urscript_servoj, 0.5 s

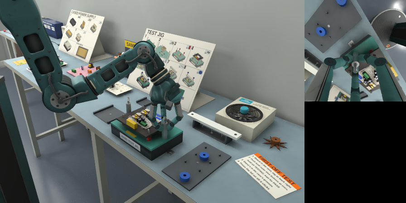R joints -22 5 112 -28 -86 -140, 437 90 96, 1 -1 -100, -92 40 -1, 15, tips 0 -15 152, 15 8 152, -13 8 152. Torso joints 743. Base. Camera 427 -644 567, -4 88 -46, 100 4 -1
servoj([-0.3896, 0.0840, 1.9502, -0.4866, -1.5034, -2.4468])
rq_move(229)
set_thumb([0.000, -0.015, 0.152])
set_index([0.015, 0.008, 0.152])
set_middle([-0.013, 0.008, 0.152])
set_torso([0.743])
set_base([0.000, 0.000, 0.0000])

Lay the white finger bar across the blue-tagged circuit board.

servoj([-0.3936, 0.2070, 2.0450, -0.4847, -1.6913, -2.5544])
rq_move(165)
set_thumb([0.000, -0.035, 0.152])
set_index([0.031, 0.018, 0.152])
set_middle([-0.031, 0.018, 0.152])
set_base([0.000, 0.000, 0.0002])
